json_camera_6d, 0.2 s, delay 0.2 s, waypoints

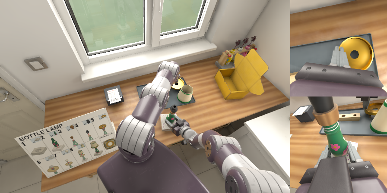R 164 147 906, -44 -37 82, 87 -41 28, 55. L 193 -115 1113, 5 10 99, 99 9 -6, 3. Base. Head 50 56. Camera 905, 0 -56 -83
{"right": {"position": [0.164, 0.147, 0.906], "rotation": [-0.232, -0.833, -0.502, 0.866, -0.412, 0.284], "gripper": 0.055}, "left": {"position": [0.193, -0.115, 1.113], "rotation": [0.092, -0.991, 0.096, 0.994, 0.087, -0.061], "gripper": 0.003}, "base": [0.000, 0.000, 0.000], "head": [0.871, 0.976]}

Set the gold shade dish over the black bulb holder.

{"right": {"position": [0.163, 0.147, 0.906], "rotation": [-0.237, -0.833, -0.499, 0.864, -0.416, 0.285], "gripper": 0.043}, "left": {"position": [0.171, -0.134, 1.077], "rotation": [0.102, -0.990, 0.100, 0.993, 0.095, -0.069], "gripper": 0.000}, "base": [0.001, 0.000, 0.000], "head": [0.870, 0.976]}
